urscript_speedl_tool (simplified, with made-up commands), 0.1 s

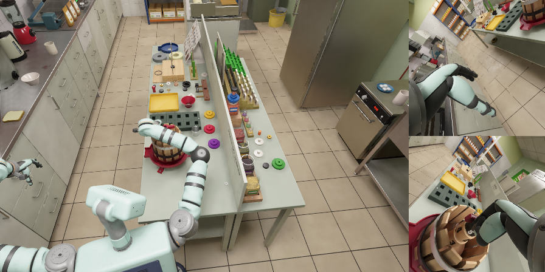R -248 952 904, 5 98 17, 27 -18 95, 0, tips 18 37 67, 15 38 104, 5 36 63. L -741 879 572, 0 100 0, 5 0 -100, 78, tips 13 6 104, 18 -85 105, 3 -84 105. Base. Camera 1221, 0 74 67, 100 0 0

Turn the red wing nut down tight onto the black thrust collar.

right: speedl(in_tool([0.023, 0.169, 0.029, 0.00, 0.00, 0.00]), a=5)
right: rq_move(255)
right: set_thumb([0.000, 0.000, 0.000])
right: set_index([0.000, 0.000, 0.000])
right: set_middle([0.000, 0.000, 0.000])
left: speedl(in_tool([-0.006, 0.000, 0.002, 0.00, 0.00, 0.00]), a=5)
left: rq_move(8)
left: set_thumb([0.000, 0.000, 0.000])
left: set_index([0.000, 0.000, 0.000])
left: set_middle([0.000, 0.000, 0.000])
set_base([0.000, 0.000, 0.00])
